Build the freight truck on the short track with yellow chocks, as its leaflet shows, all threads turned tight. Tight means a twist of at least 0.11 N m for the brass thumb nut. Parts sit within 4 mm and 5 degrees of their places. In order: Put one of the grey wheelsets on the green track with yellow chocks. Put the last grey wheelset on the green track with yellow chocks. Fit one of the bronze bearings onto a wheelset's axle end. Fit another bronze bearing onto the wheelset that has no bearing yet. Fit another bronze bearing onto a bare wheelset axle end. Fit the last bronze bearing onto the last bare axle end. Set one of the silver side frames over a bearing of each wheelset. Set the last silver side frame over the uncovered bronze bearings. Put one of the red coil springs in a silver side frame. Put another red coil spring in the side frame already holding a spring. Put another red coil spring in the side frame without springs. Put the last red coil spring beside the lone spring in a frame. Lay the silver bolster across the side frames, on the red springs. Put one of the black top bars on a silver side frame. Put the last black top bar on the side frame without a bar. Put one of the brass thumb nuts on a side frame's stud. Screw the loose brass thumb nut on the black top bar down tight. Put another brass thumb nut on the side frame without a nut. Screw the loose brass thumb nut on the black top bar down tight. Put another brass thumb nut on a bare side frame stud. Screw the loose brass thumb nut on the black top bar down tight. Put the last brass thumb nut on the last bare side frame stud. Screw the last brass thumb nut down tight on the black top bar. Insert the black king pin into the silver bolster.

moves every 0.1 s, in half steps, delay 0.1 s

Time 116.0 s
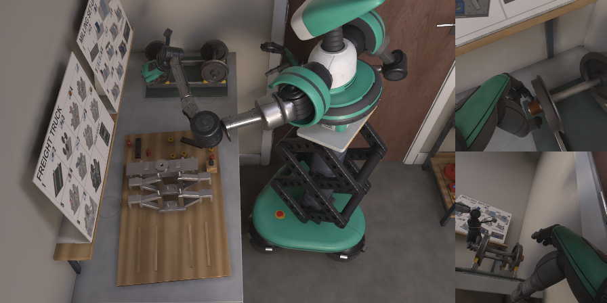C552 R534813610402515486483404524096t515488623i521606624m504606625r487607622l472604602e665811599 L427804576510593536599488502020t515477624i515429625m506456566r490458558l478459553e480769480

L500490493m500500506r500500504
L500474483498498499500m500500505r500500504l501502504
L503462475492498497500m500501503r500500502
L508460471486498492500m500500502r500501503l501501503
L513466468481496489500
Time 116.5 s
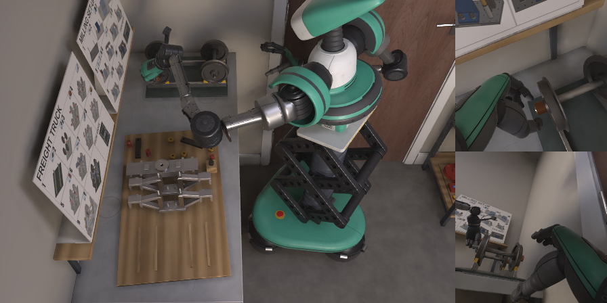C552 R534813610402515486483404524096t515488623i521606624m504606625r487607622l472604602e665811599 L427798571511594533599487504021t515478624i515428625m506457573r490459564l479461558e480766479

L518474468473494486500
L523482467469492485500
L529488466468492487500
L538498463466492489500
L546512459466490493500
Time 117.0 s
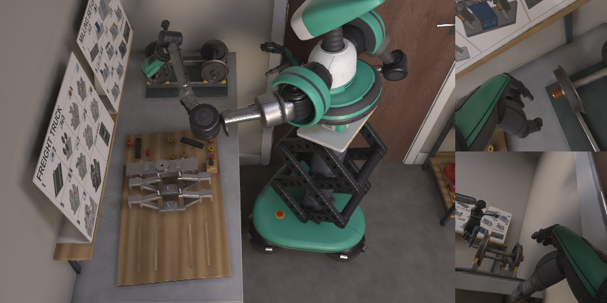C552 R534813610402515486483404524096t515488623i521606624m504606625r487607622l472604602e665811599 L434793561521597509596478515021t515479624i515428625m506456574r490460566l479461559e478763483

L554524455465490497500e501496491
L563532449464492502500e503490485
L568530445466496500500e505480479
L575524443469500495500e508466471
L579514441474506489500e511454466
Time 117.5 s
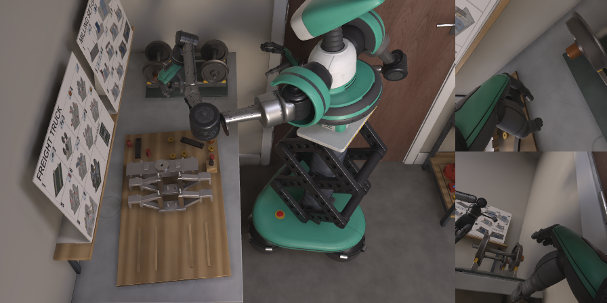C552 R534813610402515486483404524096t515488623i521606624m504606625r487607622l472604602e665811599 L450799546522596480595484527021t515479624i515428625m506456574r490460566l479461559e480758478

L580502439479510485500e517448458
L578496435483512483500e522454455
L575496433484514484500e525462451
Re499500502 L568504428483514493500e531468449
L558512421480512503500e535474447
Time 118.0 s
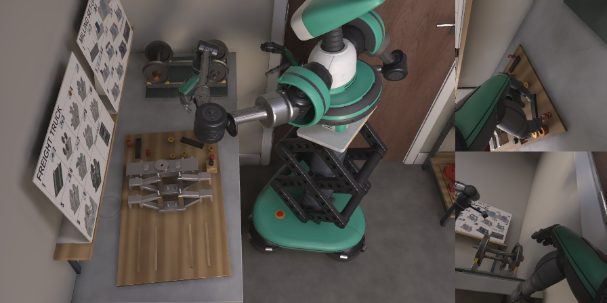C552 R534813610402514486483404524096t515488623i521606624m504606625r487607622l472604602e665811599 L471799528529587461595478521021t515479624i515428625m506456574r490460566l479461559e486747465

L548522426484508508500e535486451
L536532439489506509500e528498464
L522538462491504506500e513508478
L510534483495502504500e503506492
L503524495
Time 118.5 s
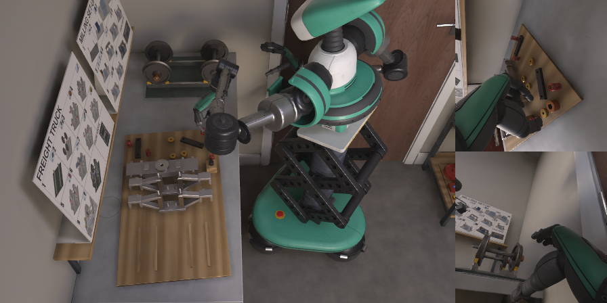C552 R534813610402514486483404524096t515488623i521606624m504606625r487607622l472604602e665811599 L480807512520584450598487516021t515479624i515428625m506456574r490460566l479461559e492747456

L500510500
hold
hold
L501516498
L500532497500498500500e495516504
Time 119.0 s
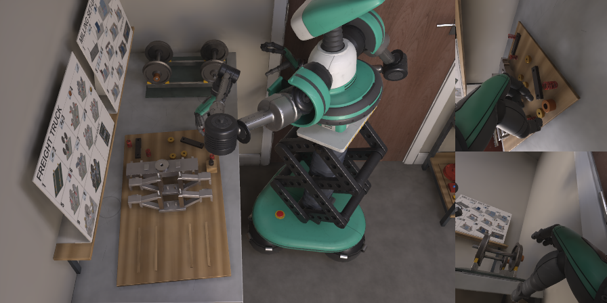C552 R534813610402515486483404524096t515488623i521606624m504606625r487607622l472604602e665811599 L480809511519584449598487516021t515479624i515428625m506456574r490460566l479461559e492747457

L500534497e494522505
L500528500e494518501
L500522500
L500516500
L500508500
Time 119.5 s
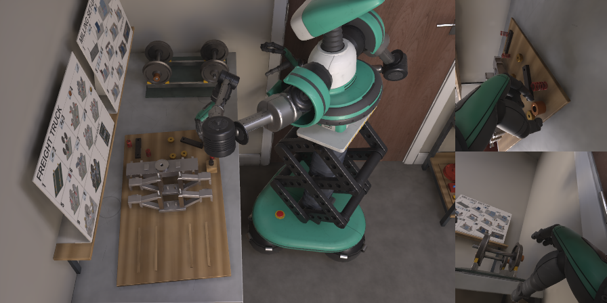C552 R534813610402515486482404524096t515488623i521606624m504606625r487607622l472604602e665811599 L480817511520584449598487517021t515479624i515428625m506456574r490460566l479461559e490751458

hold
hold
hold
Lt501495500i500504500
hold
Li500504500
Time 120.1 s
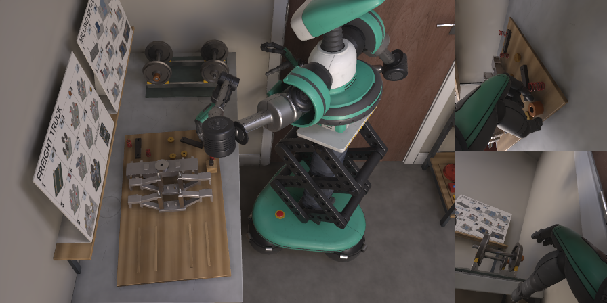C552 R534813610402515486483404524096t515488623i521606624m504606625r487607622l472604602e665811599 L480818511520584449598487517017t515475624i515430625m506456574r490460566l479461559e490751458

Lt500496500i500504500
Lt500496500i500504500
Li500504500
Lt499500500i499500500
Lt500496499i500504499m500500499r500500499
Lt500492498i501508498m500500497r500500497l500500497
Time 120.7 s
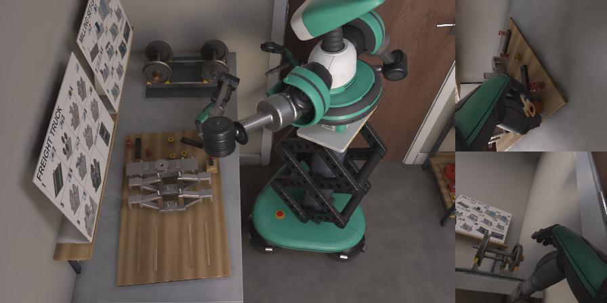C552 R534813610402515486483404524096t515488623i521606624m504606625r487607622l472604602e665811599 L480818511520584449598487517012t515472624i515433625m506456574r490460566l479461559e490751458

Ll501500497
L498488499t501491498i501509498m500500497r500500497
L493470500502500501500m500500497r500500497l501499498
L474460502508502503500m500500497l500500498
L450458501514504505500m500500497r500500497l500500498
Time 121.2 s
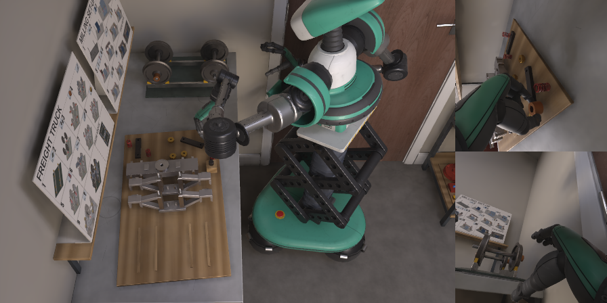C552 R534813610402514486483404524096t515488623i521606624m504606625r487607622l472604602e665811599 L478813511519585451598488516011t515471624i515435625m507456569r490460561l479460555e492751455

L426468504520506507500m500500497r500500497l500500498
L409478504525506510500
L402488504529506511500m500500497r500499497l500499498
L399494504529506511500
L399498504528508512500
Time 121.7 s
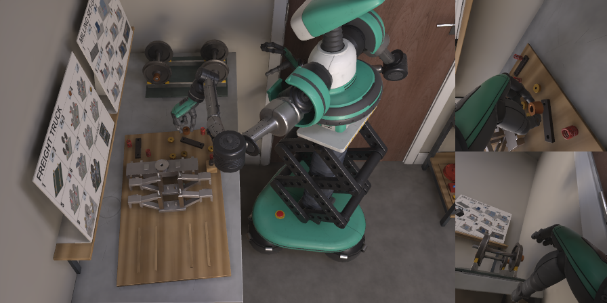C552 R534813610402515486483404524096t515488623i521606624m504606625r487607622l472604602e665811599 L453808514510595472599492509011t515471624i515435625m507456565r490459557l479460552e499757447

L401500506528508512500t500492498m500499498r499499499l500499499
L411506505526506511500
L429520504523504509500
L454530502515504506500r500498499l500499499
L482530502
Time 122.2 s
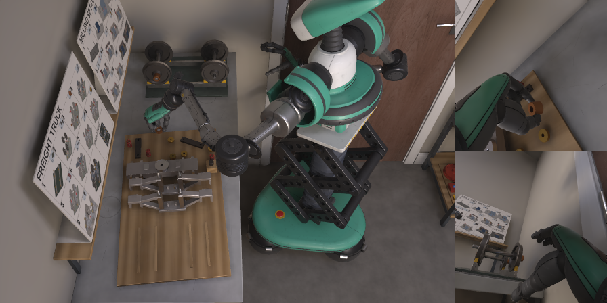C552 R534813610402515486482404524096t515488623i521606624m504606625r487607622l472604602e665811599 L432812516502600492600498503011t515471624i515435625m507455563r490458556l478458551e500758446

L496524502
hold
hold
hold
L503506500502498501500
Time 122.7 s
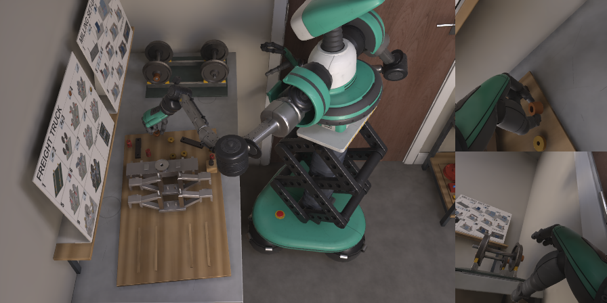C552 R534813610402515486483404524096t515488623i521606624m504606625r487607622l472604602e665811599 L431815516501600493600499502011t515471624i515435625m507455563r490457556l478458551e500758446

L501514498503498502500
L500510493513500502500
L501504488523500502500
L502500487519500501500
L500502486
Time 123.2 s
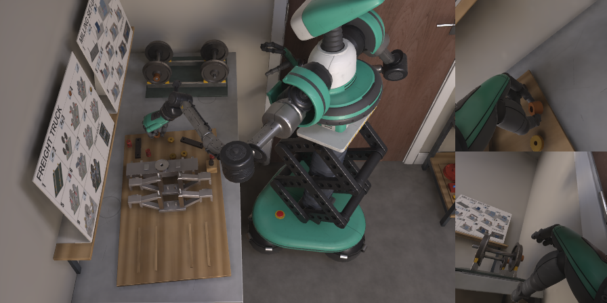C552 R534813610402514486483404524096t515488623i521606624m504606625r487607622l472604602e665811599 L431817514500600505600500503011t515471624i515435625m507455563r490457556l478458551e505762442

L499504487
L499504487
L502504487497500500500
L502504487494500501500
L501504488493500500500
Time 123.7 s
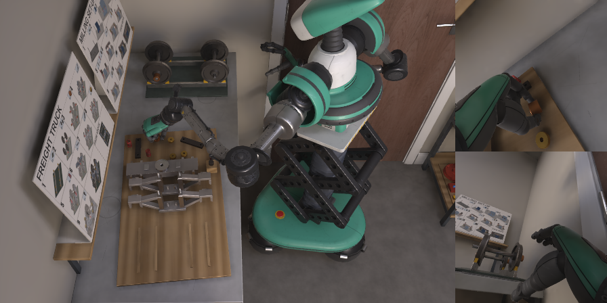C552 R534813610402515486483404524096t515488623i521606624m504606625r487607622l472604602e665811599 L431818511500600504600500503011t515471624i515435625m507455563r490457556l478458551e507764440

L500506490494500498500
L499504494494500498500
L500502500494500501500
L502500501494500501500
L502496501494500498500
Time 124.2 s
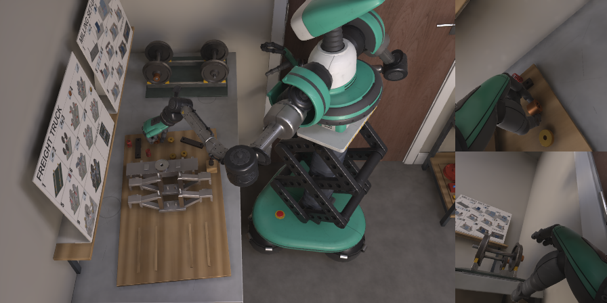C552 R534813610402515486483404524096t515488623i521606624m504606625r487607622l472604602e665811599 L431819510500600499600500503011t515471624i515435625m507455563r490457556l478458551e507763441

L504480505
L509462511502500497500
L526454528509498491500
L541454546512496486500
L554456563514496483500
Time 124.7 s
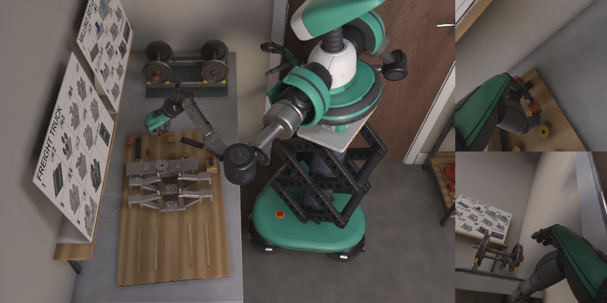C552 R534813610402514486483404524096t515488623i521606624m504606625r487607622l472604602e665811599 L437810516506600502600494504011t515471624i515435625m507455563r490457556l478458551e504761442

L561458570517494483500
L564462575516492484500
L564466575515492486500
L566468576516496487500
L566470576516502487500
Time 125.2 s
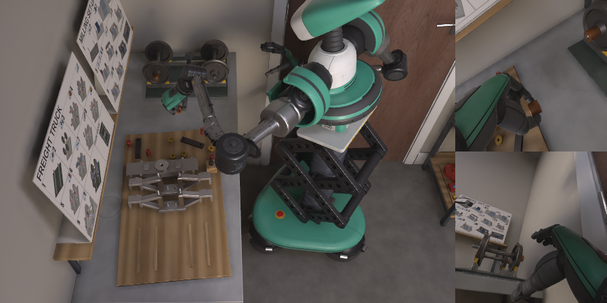C552 R534813610402515486483404524096t515488623i521606624m504606625r487607622l472604602e665811599 L453801534518597516598481508011t515471624i515435625m507455563r490457556l478458551e499757447

L566474576516504487500
L568476577518504488500
L571480577517502490500e478470531
L570484574514500490500e475464539
L567496572514498490500e474468543
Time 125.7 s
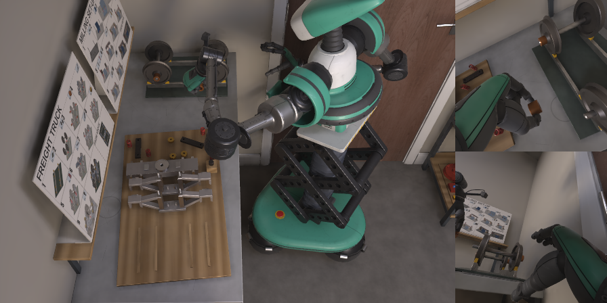C552 R534813610402514486483404524096t515488623i521606624m504606625r487607622l472604602e665811599 L474794557528591531595469503011t515471624i515435625m507455563r490457556l478458551e491747457

L561514566511496491500
L539536542509496494500
L515550520
L502540511
L499522512
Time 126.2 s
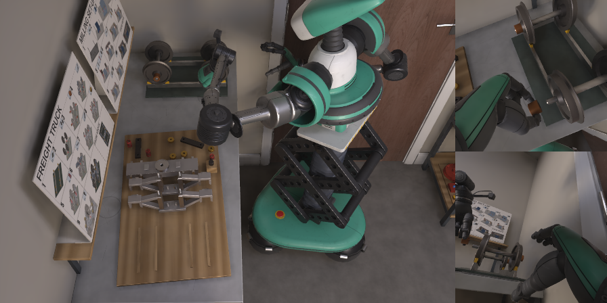C552 R534813610402515486483404524096t515488623i521606624m504606625r487607622l472604602e665811599 L483803568532587537594465503011t515471624i515435625m507455563r490457556l478458551e486746465

L499508509
hold
hold
hold
hold
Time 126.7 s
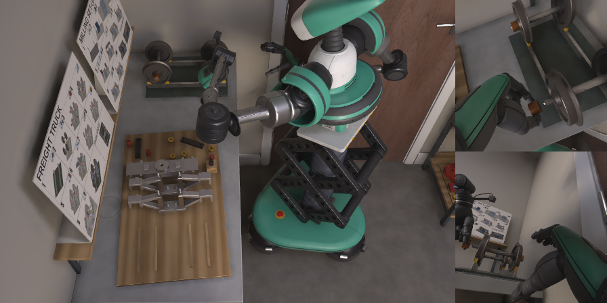C552 R534813610402515486483404524096t515488623i521606624m504606625r487607622l472604602e665811599 L483804569532587537594465503011t515471624i515435625m507455563r490457556l478458551e486746466

L499498502498502499500
L498498506496506499500
L499498509493508500500
L499498509493508500500
L497498508496506499500
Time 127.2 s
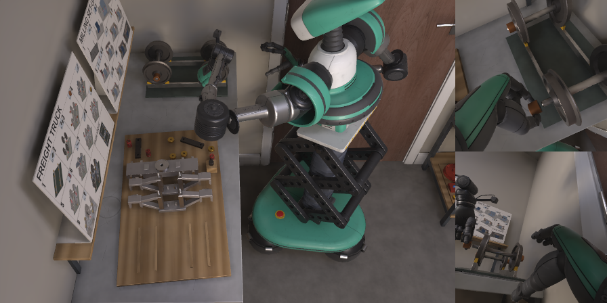C552 R534813610402515486483404524096t515488623i521606624m504606625r487607622l472604602e665811599 L483804570533589532594465500011t515471624i515435625m507455563r490457556l478458551e485745469

L500498507
L500498507
L500500510
L499500512
L499500512
